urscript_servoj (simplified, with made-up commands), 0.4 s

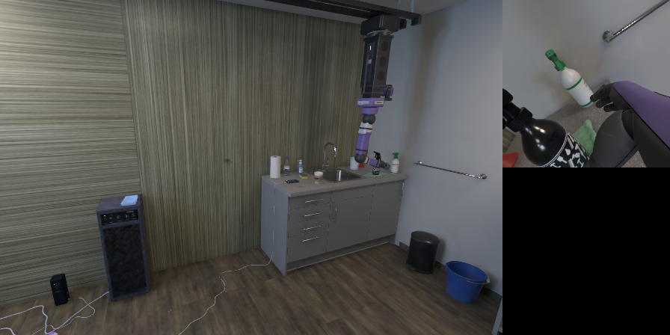R joints 4 -14 94 -31 -9 76, 440 155 139, 38 87 -32, 91 -42 -6, 93, tips 15 -19 117, 21 112 114, 4 113 118, -13 114 114, -28 109 93. Torso joints 523. Base. Camera -1919 -1750 772, 37 90 -24, 92 -38 0
servoj([0.0735, -0.2394, 1.6466, -0.5373, -0.1571, 1.3336])
rq_move(0)
set_thumb([0.015, -0.019, 0.117])
set_index([0.021, 0.112, 0.114])
set_middle([0.004, 0.113, 0.118])
set_ring([-0.013, 0.114, 0.114])
set_little([-0.028, 0.109, 0.093])
set_torso([0.523])
set_base([0.000, 0.000, 0.0000])

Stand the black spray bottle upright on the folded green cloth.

servoj([0.2842, -0.2930, 1.7755, -0.7340, -0.2223, 1.3570])
set_index([0.021, 0.113, 0.114])
set_middle([0.004, 0.114, 0.118])
set_ring([-0.013, 0.115, 0.114])
